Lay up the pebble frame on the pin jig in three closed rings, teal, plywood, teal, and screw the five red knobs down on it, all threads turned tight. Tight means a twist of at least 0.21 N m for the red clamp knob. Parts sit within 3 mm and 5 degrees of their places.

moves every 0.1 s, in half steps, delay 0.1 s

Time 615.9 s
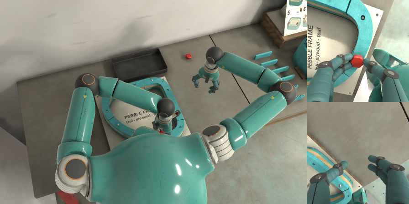C559 R568797449500600500597500475048t500467645i512532647m488532646e627732401 L522806392500600500554500416024t500521645i512479647m488480646e450732404

R389502543500460500500 L490460502500496500500t500503500i500497500m500496500
R387500543500460500500 L478468505500472500500t500511500i500490500m500490501
R385500543502460500500 L468486507500448500500t500510500
R385500543502460500500 L462496509498438500500m500494500
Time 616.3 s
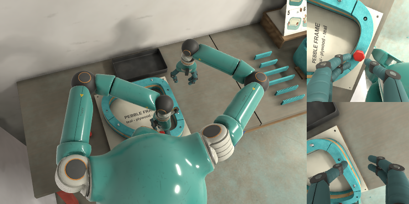C559 R543797458500600499600500505048t500467645i512532647m488532646e608742419 L519800393500600500561500421034t500526646i512475647m488474646e446728404

R387502543500460500500 L462498509498436500500
R387504543500460500500 L462498509500434500500e462488495
R387508543502460502500 L462498509500434502500m500499500
R389516543502460502500 L460498509498434502500
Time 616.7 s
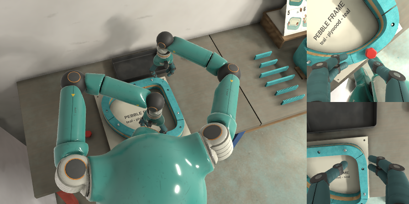C559 R518797467501600499594500535048t500467645i512532647m488532646e583745430 L510799395501600500591500459047t500533646i512468647m488469646e438726403

R393528543502460500500 L460500509498434500500
R403544539502460500500 L462500509500434500500
R421556532502464502500 L462500509500434500500
R453554519502476502500 L462500507500436500500
